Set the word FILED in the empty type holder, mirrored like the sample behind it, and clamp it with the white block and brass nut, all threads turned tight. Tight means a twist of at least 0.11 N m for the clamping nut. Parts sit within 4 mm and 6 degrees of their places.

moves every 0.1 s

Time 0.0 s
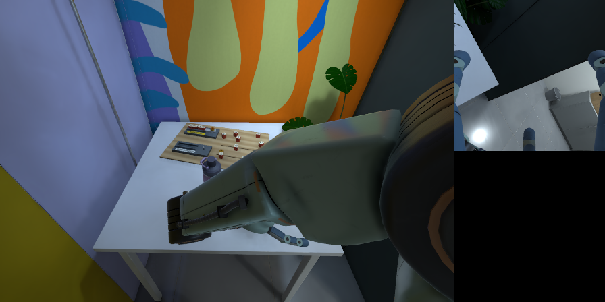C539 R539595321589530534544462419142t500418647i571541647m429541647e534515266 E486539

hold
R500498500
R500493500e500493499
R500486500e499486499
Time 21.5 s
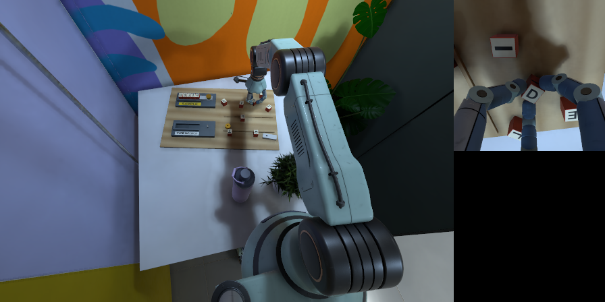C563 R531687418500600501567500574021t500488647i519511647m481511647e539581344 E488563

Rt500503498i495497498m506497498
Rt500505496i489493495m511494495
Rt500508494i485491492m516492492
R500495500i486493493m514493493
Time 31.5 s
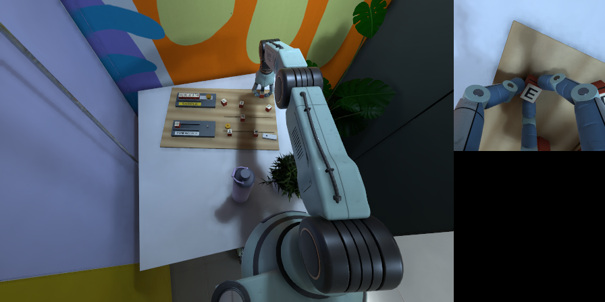C563 R543687432504600507486508401022t500486647i519510647m481510648e545595346 E488563

Rt500505500
Rt500503498i492496497m508496497
Rt500505496i486492494m514493494
Rt500508495i483490492m518491492
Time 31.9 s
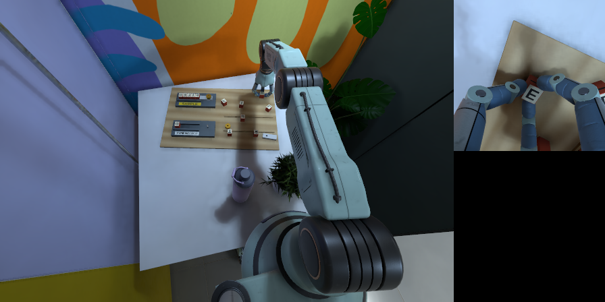C563 R543687432504600507486508401018t500488646i517508646m482509647e545595346 E488563

R500498500i484492492
R500490501i484494493m516493493
R499480500500501500500m516494493
R495469498500503500500
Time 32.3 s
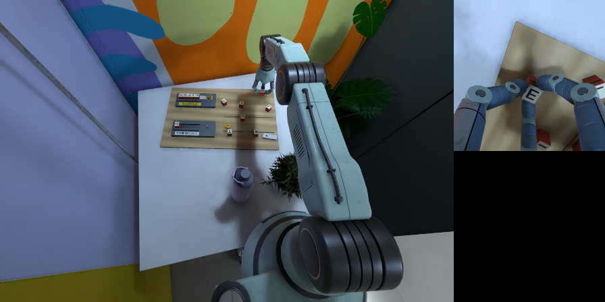C563 R543683432504600507486508401017t500488646i517508646m483509647e545591346 E488563

R487465493500506501500t500508496
R470476484500514501500
R454492475500522501500
R446499472501525502500
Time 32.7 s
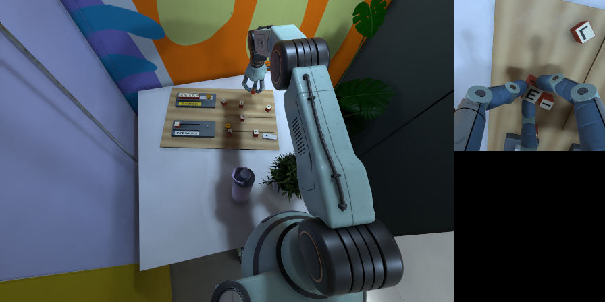C563 R527673423504600507461508408017t500489646i517508646m483509647e538574343 E488563

R446500471501525502500
R447500471501525502500
R446500471501526502500
R446500471501526502500
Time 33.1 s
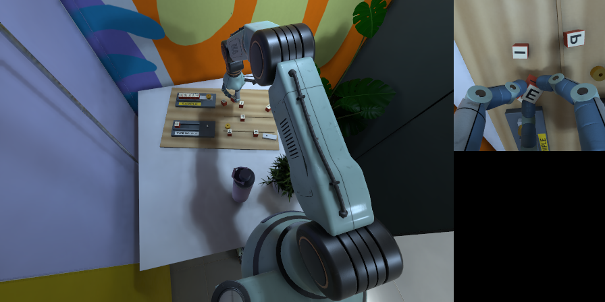C563 R504673410504600507429508430017t500489646i517508646m483509647e525565337 E488563

R446500471500526502500i483495493m517495492
R447500472500526502500
R446500472501526502500
R446500471501525502500
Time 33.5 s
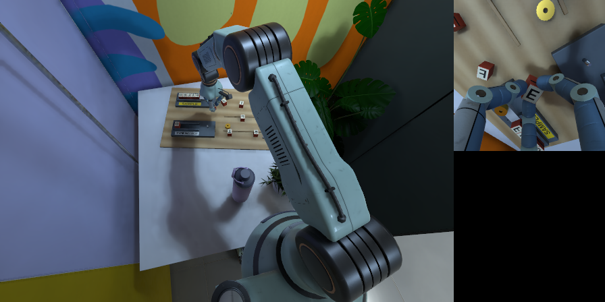C563 R480673398504600507408506462017t500489645i517509647m483509647e513562331 E488563

R445500471501526503500
R446500471501526503500
R448502472501525502500
R454505475501522502500
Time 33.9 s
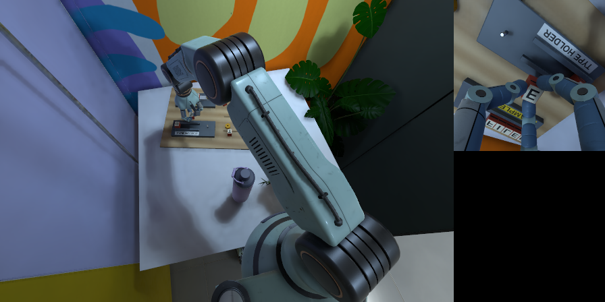C563 R457674385503600507400504498017t500489645i517509647m483509647e500562325 E488563

R462510480500518502500
R478515488500511501500
R493516497500504501500
R500510500
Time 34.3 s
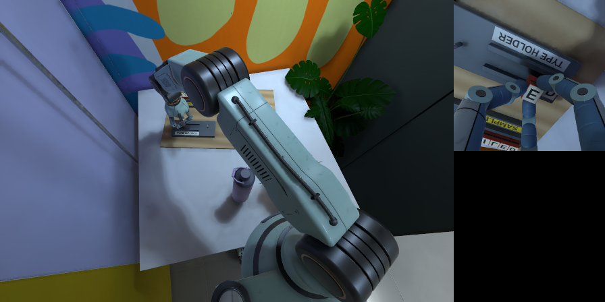C563 R449680381503600507401502512017t500489645i517509647m483509647e494568322 E488563

hold
hold
R500500500
R500501500500499500500
R500501498500496502500t500506497i483496492m517495492
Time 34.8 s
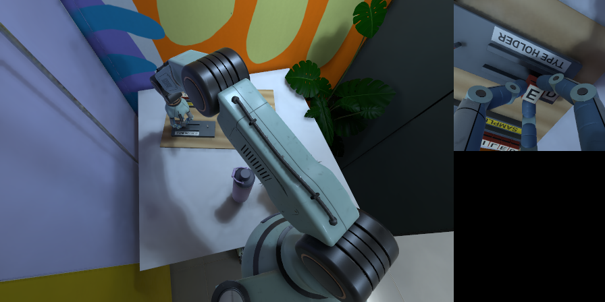C563 R449680381502600507401502511017t500489645i517509647m483509647e494568323 E488563

R499501497500493504500
R499502498
R500503499
R500503499
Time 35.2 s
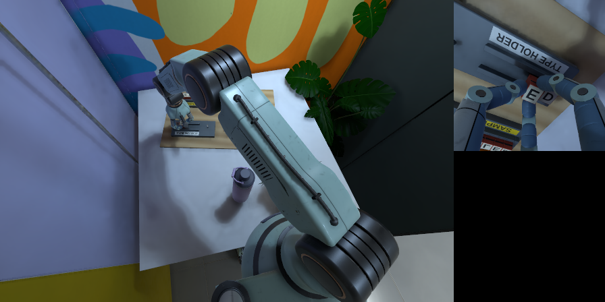C563 R449681380499600507400498505017t500489645i517509647m483509647e495567323 E488563

R500503498499500500500
R500503499497500500500
R500503501494500500500
R500505503493500500500
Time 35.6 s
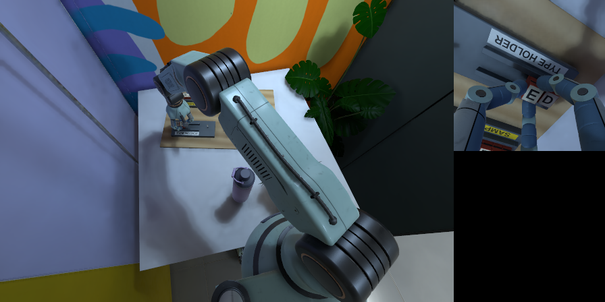C563 R449682379499600504400498505017t500489645i517509647m483509647e495570324 E488563

R500506503493500500500
R498503502
R496501501499500501500
R495502500
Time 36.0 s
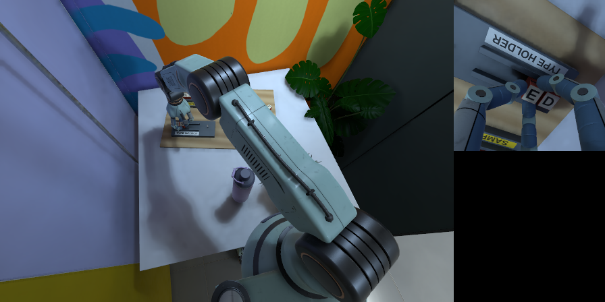C563 R448683380498600496400498505017t500489645i517509647m483509647e495575325 E488563

R496501500
Ri482495492m518496492
hold
hold
Rt500503499i491498497m509498497
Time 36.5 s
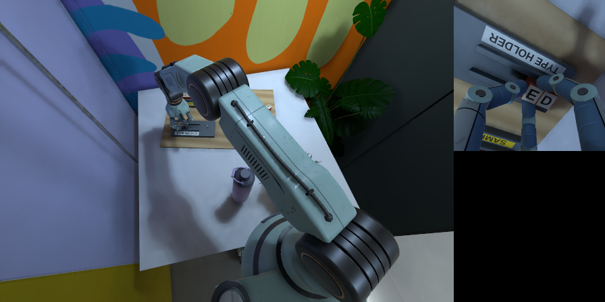C563 R447683380498600496400498505017t500488646i517509647m483509647e495576325 E488563

Rt500499500i499500500m501500500
Rt500498500i502501500m498501500
Rt500496500i503502500m497502500
Rt500487500i508506500m492506500
Rt500485500i508507499m491507499
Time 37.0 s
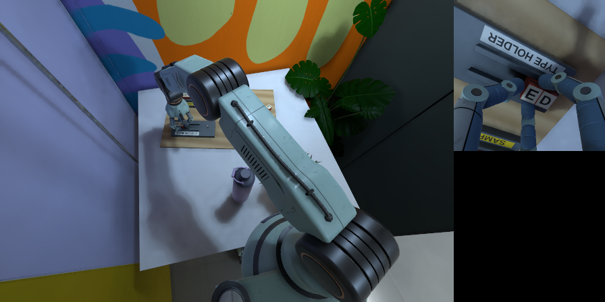C563 R447683380498600496400498505027t500482646i521511647m480510646e495576325 E488563

Rt500490501i504504500m491508500
Ri500501500
Ri498499500m502499500
R500499500m504497500
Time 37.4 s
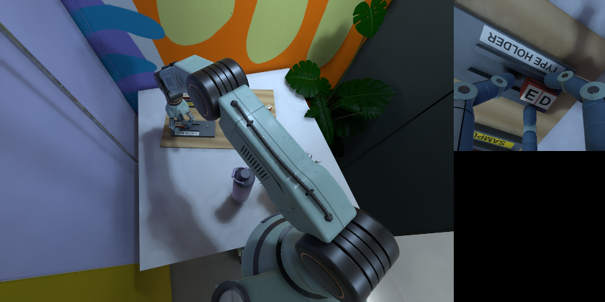C563 R447684380498600496400498505043t500472647i525514647m472517646e495576325 E488563

R500494500
R501485501500501500500
R510481503500511499500
R526484507500529498500
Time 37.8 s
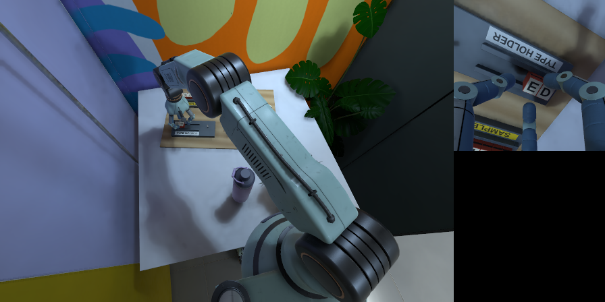C563 R449678381498600496401499512040t500472647i524514647m476514646e496571325 E488563

R539490511500541498500
R545496513500547498500
R546499513500550498500
R545500513500550498500
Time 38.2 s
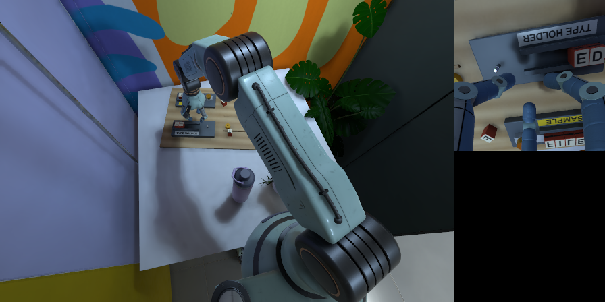C563 R467676386498600497431501572040t500472647i524514647m476514646e505563328 E488563

R545500513500550498500
R547499513500551498500
R547500513500551498500
R545500513500550498500
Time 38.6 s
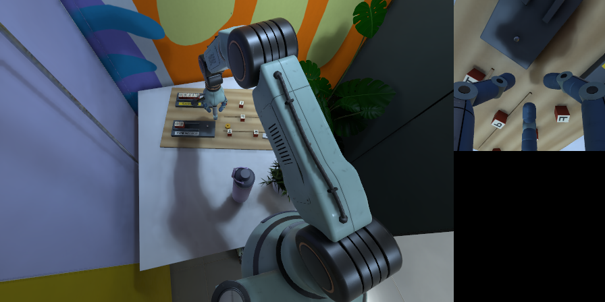C563 R485676391499600498490502600040t500472647i524514647m476514646e516560332 E488563

R546500513500550498500
R546500512500550498500
R546500513501550498500
R545500513501550498500
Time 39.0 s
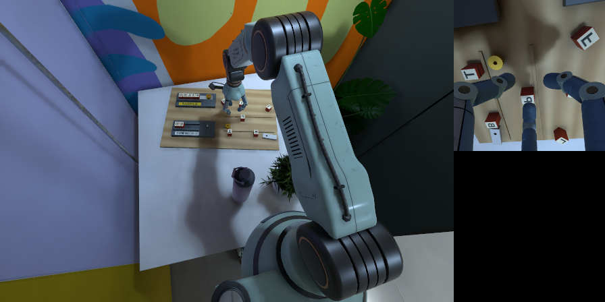C563 R508676398499600499569502572040t500472647i524514647m476514646e527558335 E488563

R545500513500550499500
R546500513500551499500
R546500513501550498500
R546500513501550498500
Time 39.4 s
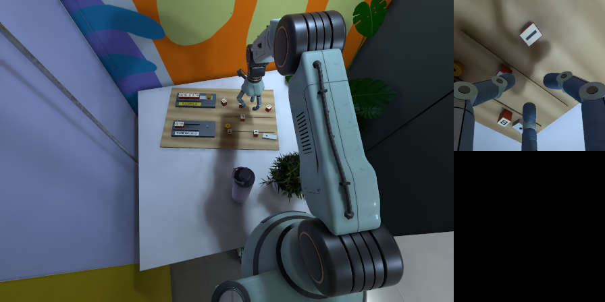C563 R528676404499600499600501504040t500472647i524514647m476514646e537559338 E488563

R545500513501549499500
R544500513501548499500
R535502510501539499500
R522507506500525499500
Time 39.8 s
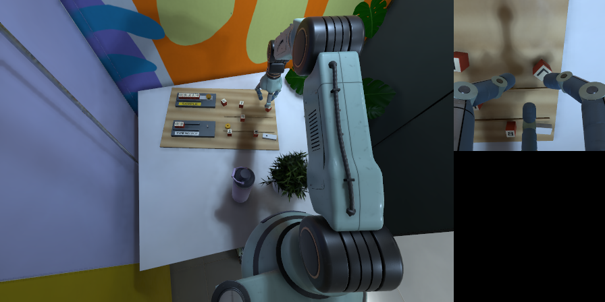C563 R546676409500600500580500440040t500472647i524514647m476514646e547562340 E488563

R511508503500513499500
hold
hold
hold
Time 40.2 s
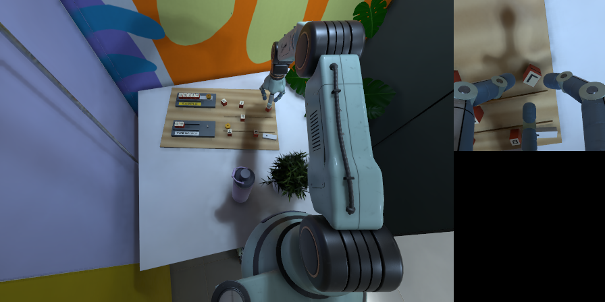C563 R549678410500600500573500431040t500472647i524514647m476514646e549564341 E488563

R500510499
R500520499
R500522500
R500518501
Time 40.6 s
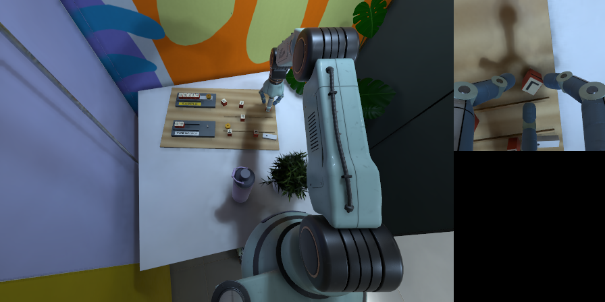C563 R549685410500600500573500431040t500472647i524514647m476514646e549569342 E488563

R500510500
hold
hold
hold
Rt500506499i496498500m503498500
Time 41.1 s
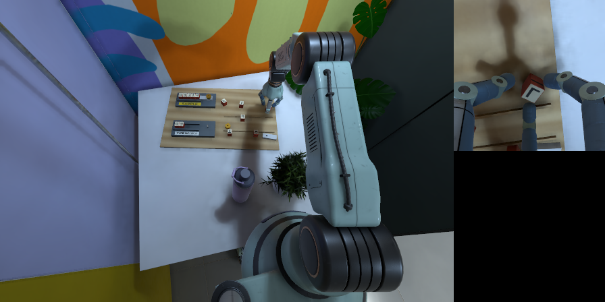C563 R549687410500600500573500431040t500472647i524514647m476514646e549571343 E488563

hold
Rt500505500i496498500m503498500
Rt500504500i496498500m504498500
Rt500504500i496497500
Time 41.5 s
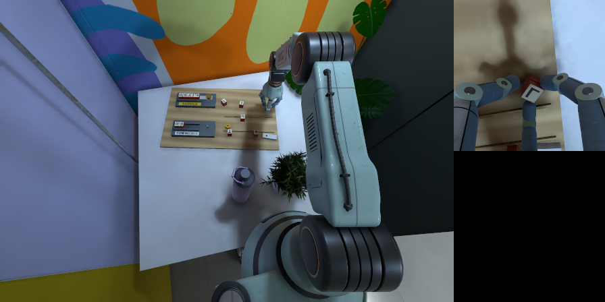C563 R549687410500600500573500431029t500479647i520512647m479512646e549571343 E488563

Rt500505500i496497500m504498500
Rt500504500i499500500m499500500
Rt500504500i500501500m499501500
Rt500505500
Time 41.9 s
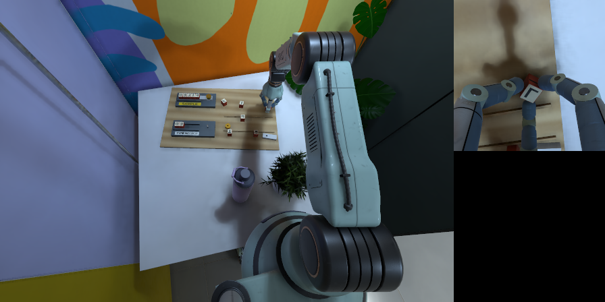C563 R549687410500600500573500431024t500484646i518510647m480511647e549571343 E488563

hold
Rt500505500
Rt500501499i496498498m503498499
Rt500504497i491495496m508495497
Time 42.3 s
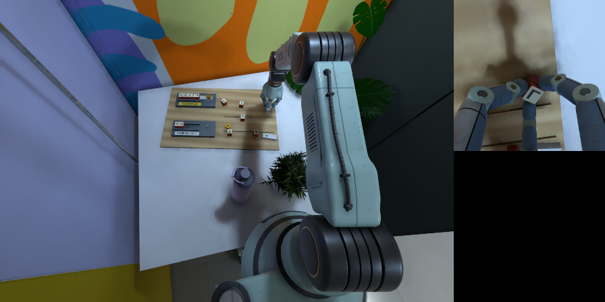C563 R549687410500600500573500431021t500489646i518511647m480512647e549571343 E488563

Rt500507495i486492493m513493494
R500499500t500509495i486492493m514493493
R500490500t500508496i487493494m513494494
R499480500500499500500i487494494
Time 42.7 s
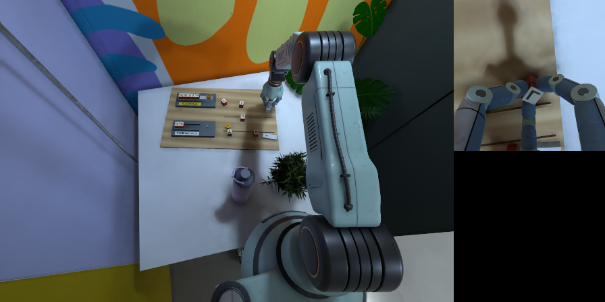C563 R549685410500600500573500431017t500490645i516509646m481510646e549569342 E488563

R495470499500494500500
R488466497500486500500
R475477492501471501500
R464492488501457501500
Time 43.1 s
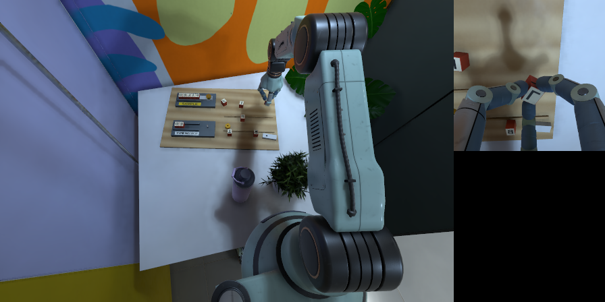C563 R543674408500600501587501451017t500490645i516509646m481510646e545559339 E488563

R459499487501451500500
R458500487501450500500
R457500487501449500500
R457501487501449500500
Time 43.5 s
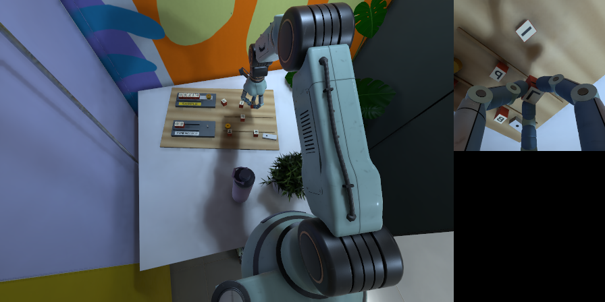C563 R525673402499600503597500524017t500490645i516509646m481510646e536555336 E488563

R458500487502450500500
R459500487502451500500
R458500486502450499500
R458500486502450499500
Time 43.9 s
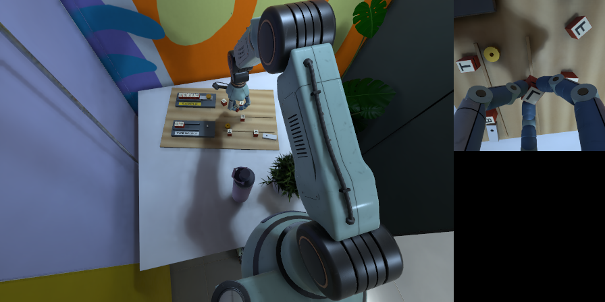C563 R506674396498600505555497584017t500490645i516509646m481510646e526553332 E488563

R458500487502449499500
R458500487502449498500
R458500487503450498500
R458500487503450498500
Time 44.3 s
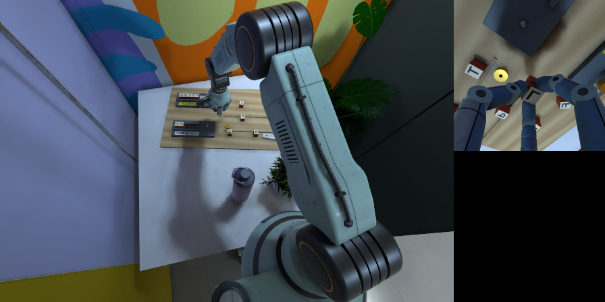C563 R488674390496600507481492598017t500490645i516509646m481510646e517552329 E488563

R459500487503450497500t500506497i486494493
R459500487503451497500
R458500487503450497500
R458501486503450497500
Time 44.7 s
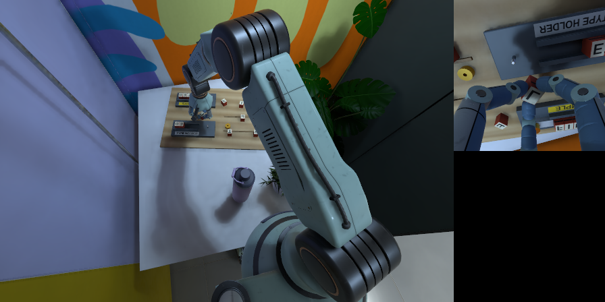C563 R470673384495599509419491558017t500490645i516509646m481510646e507554325 E488563

R460504487503452497500
R465507489503458497500
R479512493502474498500
R492515498
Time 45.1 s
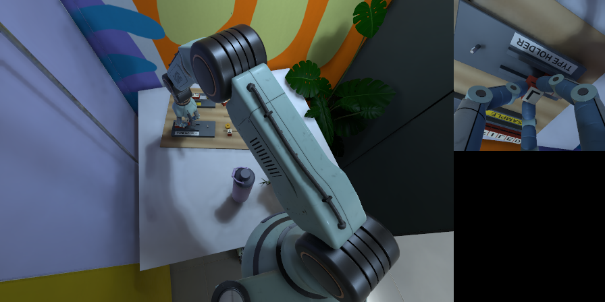C563 R455677380494599510400494502017t500490645i516509646m481510646e500558322 E488563

R500511500500499500500
hold
hold
R500500500
hold
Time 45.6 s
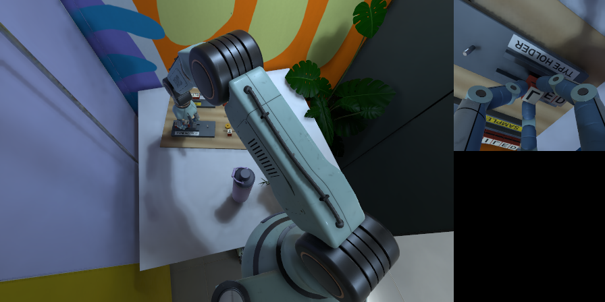C563 R455679380494599510400494502017t500490645i516509646m481510646e499560323 E488563

R499502500501499501500
R497503499501498501500
R498503499501499501500
R499503500
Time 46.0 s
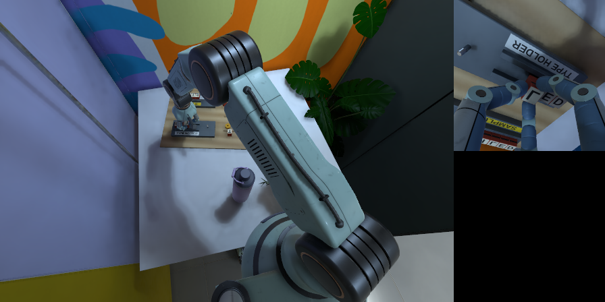C563 R454680379493599511400493500017t500490645i516509646m481510646e499560323 E488563

R500503499
R500503498499500500500
R500503499497500500500
R500503501495500500500
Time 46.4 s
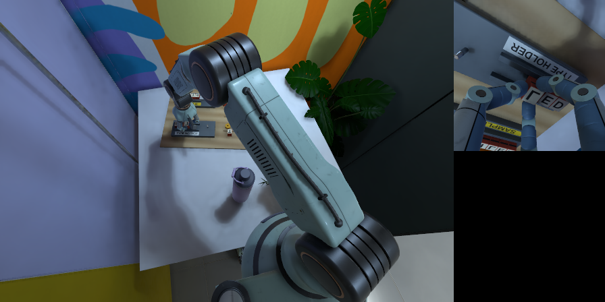C563 R454682379493599509400493500017t500490645i516509646m481510646e498562323 E488563

R501504502493500500500
R500505503493500500500
R498504502
R495501501
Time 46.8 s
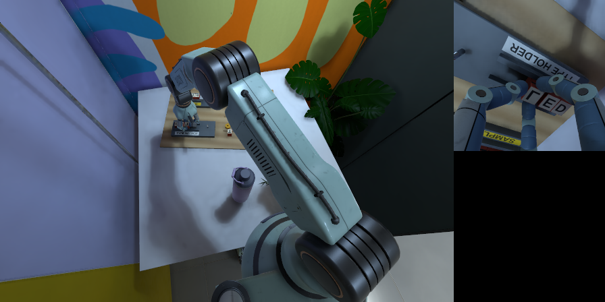C563 R454684380493600501400493501017t500490645i516509646m481510646e499567325 E488563

R495500500
R497501500
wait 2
R499500500t500503499i493497497m507497497
Rt500501500i499500500m501500500
Rt500498500i502501500m498501500
